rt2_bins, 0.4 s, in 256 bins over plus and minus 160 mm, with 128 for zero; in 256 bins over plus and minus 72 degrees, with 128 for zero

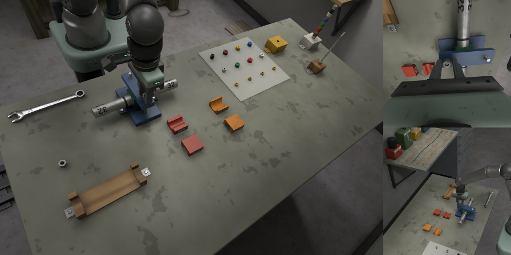R 475 18 104, 1 0 -100, -100 0 -1, 26. Camera 861 -184 631, -37 41 -83, 54 82 17

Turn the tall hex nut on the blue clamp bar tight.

0 128 128 128 127 128 218 194
